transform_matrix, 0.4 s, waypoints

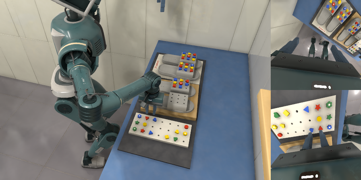R 369 -361 93, 0 1 -100, -95 32 0, 24. L 485 168 383, 0 0 -100, 0 -100 0, 110. Base. Camera 242 -1096 971, 5 71 -70, 100 -9 -1
right matrix: -0.320 -0.947 0.003 0.369 -0.947 0.320 0.005 -0.361 -0.006 -0.001 -1.000 0.093; gripper: 0.024
left matrix: 1.000 0.001 -0.001 0.485 0.001 -1.000 -0.002 0.168 -0.001 0.002 -1.000 0.383; gripper: 0.110
base: 0.000 0.000 0.000

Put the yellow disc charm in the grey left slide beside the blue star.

right matrix: -0.321 -0.947 -0.003 0.339 -0.947 0.321 0.003 -0.385 -0.001 0.004 -1.000 0.054
left matrix: 1.000 0.001 0.000 0.485 0.001 -1.000 -0.001 0.168 0.000 0.001 -1.000 0.383
